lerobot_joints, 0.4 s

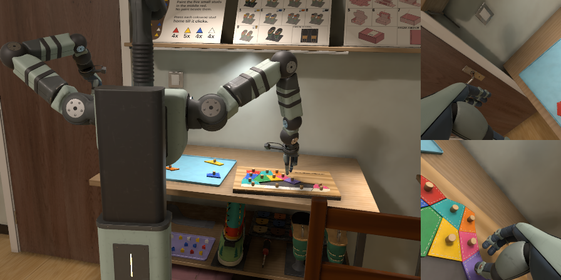R joints 151 47 -43 113 -17 15 -43, 378 -518 840, 1 0 -100, 94 -33 1, 21, tips 12 23 105, 20 57 106, 5 56 105, -9 34 55. L joints 167 58 45 120 72 -12 -34, 440 299 1117, 0 0 -100, -100 0 0, 81, tips 13 10 103, 18 -89 104, 3 -89 105, -11 -90 102. Torso joints 704. Base. Camera -1097 -281 1364, 96 6 -26, 6 -100 2
{"right_j1.pos": 150.5, "right_j2.pos": 47.5, "right_j3.pos": -42.7, "right_j4.pos": 113.1, "right_j5.pos": -17.2, "right_j6.pos": 15.1, "right_j7.pos": -42.6, "right_grip.pos": 26, "right_thumb_x.pos": 12.1, "right_thumb_y.pos": 23.0, "right_thumb_z.pos": 104.8, "right_index_x.pos": 20.5, "right_index_y.pos": 56.9, "right_index_z.pos": 105.8, "right_middle_x.pos": 4.8, "right_middle_y.pos": 56.5, "right_middle_z.pos": 105.3, "right_ring_x.pos": -8.6, "right_ring_y.pos": 33.5, "right_ring_z.pos": 54.9, "left_j1.pos": 166.9, "left_j2.pos": 58.3, "left_j3.pos": 45.0, "left_j4.pos": 120.3, "left_j5.pos": 71.8, "left_j6.pos": -12.2, "left_j7.pos": -34.1, "left_grip.pos": 100, "left_thumb_x.pos": 12.6, "left_thumb_y.pos": 10.3, "left_thumb_z.pos": 103.3, "left_index_x.pos": 17.7, "left_index_y.pos": -89.0, "left_index_z.pos": 104.3, "left_middle_x.pos": 3.4, "left_middle_y.pos": -89.5, "left_middle_z.pos": 105.3, "left_ring_x.pos": -10.6, "left_ring_y.pos": -90.1, "left_ring_z.pos": 102.1, "t1.pos": 703.5, "forward.pos": 0.0, "left.pos": 0.0, "turn_left.pos": 0.0}

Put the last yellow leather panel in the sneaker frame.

{"right_j1.pos": 142.3, "right_j2.pos": 39.4, "right_j3.pos": -23.4, "right_j4.pos": 118.1, "right_j5.pos": -4.5, "right_j6.pos": 23.4, "right_j7.pos": -28.9, "right_grip.pos": 27, "right_thumb_x.pos": 12.3, "right_thumb_y.pos": 23.0, "right_thumb_z.pos": 104.8, "right_index_x.pos": 20.5, "right_index_y.pos": 56.7, "right_index_z.pos": 105.8, "right_middle_x.pos": 4.8, "right_middle_y.pos": 56.6, "right_middle_z.pos": 105.3, "right_ring_x.pos": -8.6, "right_ring_y.pos": 33.6, "right_ring_z.pos": 55.1, "left_j1.pos": 166.9, "left_j2.pos": 58.3, "left_j3.pos": 44.9, "left_j4.pos": 120.3, "left_j5.pos": 71.8, "left_j6.pos": -12.2, "left_j7.pos": -34.2, "left_grip.pos": 100, "left_thumb_x.pos": 12.6, "left_thumb_y.pos": 10.3, "left_thumb_z.pos": 103.3, "left_index_x.pos": 17.8, "left_index_y.pos": -89.0, "left_index_z.pos": 104.3, "left_middle_x.pos": 3.4, "left_middle_y.pos": -89.5, "left_middle_z.pos": 105.3, "left_ring_x.pos": -10.6, "left_ring_y.pos": -90.1, "left_ring_z.pos": 102.1, "t1.pos": 703.5, "forward.pos": 0.0, "left.pos": 0.0, "turn_left.pos": 0.0}
